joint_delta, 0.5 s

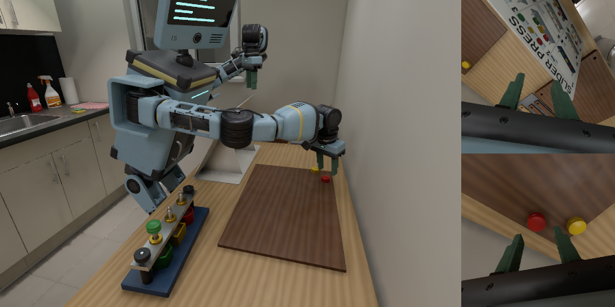R joints 105 9 -79 50 -101 79 -11, 670 -68 60, 14 16 -98, -77 64 0, 48. L joints 141 40 -78 120 124 -104 -57, 336 151 322, 0 0 -100, -60 80 0, 43. Torso joints 433. Base. Camera 576 -947 478, -28 88 -39, 96 29 -3

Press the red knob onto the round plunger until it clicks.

R479493494482495477487500 B500500500
